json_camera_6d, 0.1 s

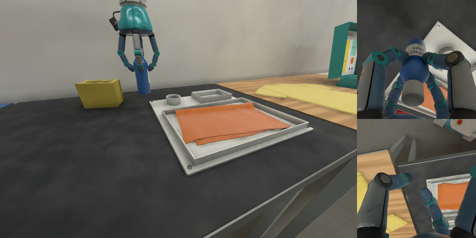R 386 -88 122, 0 88 47, -84 -26 48, 19, tips 0 -16 123, 96 0 109, 0 16 123, -95 0 110. L -105 -148 339, 0 88 47, -19 -46 86, 31, tips 0 21 122, 24 0 122, 0 -24 122, -21 0 122. Base. Head 12 29. Camera 164, 0 -88 -48
{"right": {"position": [0.386, -0.088, 0.122], "rotation": [-0.549, 0.395, -0.737, -0.836, -0.262, 0.482], "gripper": 0.019, "thumb": [0.000, -0.016, 0.123], "index": [0.096, 0.000, 0.109], "middle": [0.000, 0.016, 0.123], "ring": [-0.095, 0.000, 0.110]}, "left": {"position": [-0.105, -0.148, 0.339], "rotation": [-0.981, 0.088, -0.170, -0.192, -0.464, 0.865], "gripper": 0.031, "thumb": [0.000, 0.021, 0.122], "index": [0.024, 0.000, 0.122], "middle": [0.000, -0.024, 0.122], "ring": [-0.021, 0.000, 0.122]}, "base": [0.000, 0.000, 0.000], "head": [0.202, 0.498]}

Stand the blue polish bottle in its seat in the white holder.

{"right": {"position": [0.386, -0.088, 0.122], "rotation": [-0.549, 0.394, -0.737, -0.836, -0.262, 0.482], "gripper": 0.020, "thumb": [0.000, -0.016, 0.123], "index": [0.096, 0.000, 0.109], "middle": [0.000, 0.017, 0.123], "ring": [-0.097, 0.000, 0.108]}, "left": {"position": [-0.055, -0.157, 0.356], "rotation": [-0.982, 0.090, -0.168, -0.191, -0.468, 0.863], "gripper": 0.016, "thumb": [0.000, -0.004, 0.107], "index": [-0.012, -0.002, 0.098], "middle": [0.001, 0.011, 0.099], "ring": [0.014, -0.002, 0.099]}, "base": [0.000, 0.000, 0.000], "head": [0.201, 0.498]}
